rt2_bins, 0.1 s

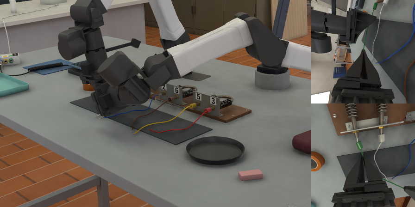R 356 -284 843, -14 10 -99, 4 99 9, 6. L 456 -191 887, -19 -93 -31, -10 34 -94, 1. Camera 1302 758 1293, -68 -65 -33, -68 73 -4

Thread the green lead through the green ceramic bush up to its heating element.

0 125 127 128 128 129 128 233 129 129 128 128 128 128 255
